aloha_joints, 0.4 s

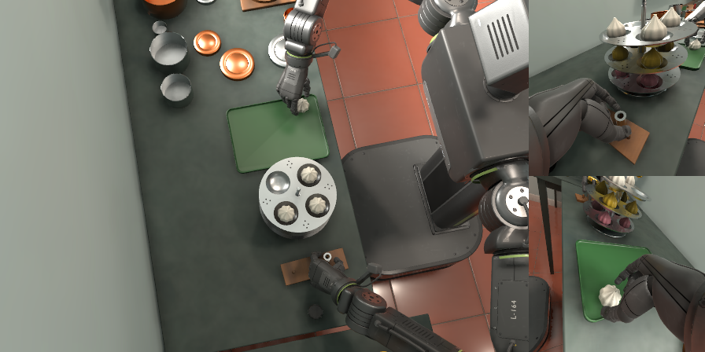R joints 93 76 -123 129 87 -29 0, 358 -187 29, -20 17 -97, 65 76 0, 27, tips 12 12 104, 12 66 105, 6 36 63, -8 34 55, -18 33 50. L joints 88 79 -118 122 108 -23 0, 383 197 39, -27 -46 -85, -86 50 0, 17, tips 13 -19 105, 13 -60 105, 5 -37 62, -8 -34 55, -18 -33 50. Torso joints 671. Base. Camera 561 362 1402, -5 -27 -96, -98 20 0
[1.533, 1.383, -2.062, 2.134, 1.886, -0.406, -0.002, 0.21, 0.013, -0.019, 0.105, 0.013, -0.060, 0.105, 0.005, -0.037, 0.062, -0.008, -0.034, 0.055, -0.018, -0.033, 0.050, 1.623, 1.328, -2.139, 2.246, 1.519, -0.504, 0.006, 0.33, 0.012, 0.012, 0.104, 0.012, 0.066, 0.105, 0.006, 0.036, 0.063, -0.008, 0.034, 0.055, -0.018, 0.033, 0.050, 0.671, 0.000, 0.000, 0.000]

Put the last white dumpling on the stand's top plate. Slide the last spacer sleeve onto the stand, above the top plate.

[1.536, 1.375, -2.077, 2.127, 1.889, -0.392, -0.010, 0.14, 0.013, -0.024, 0.105, 0.013, -0.056, 0.105, 0.005, -0.037, 0.062, -0.009, -0.034, 0.055, -0.018, -0.033, 0.050, 1.590, 1.323, -2.120, 2.236, 1.521, -0.494, -0.010, 0.25, 0.012, 0.017, 0.104, 0.012, 0.061, 0.105, 0.006, 0.036, 0.063, -0.008, 0.034, 0.055, -0.018, 0.033, 0.049, 0.672, 0.000, 0.000, 0.000]
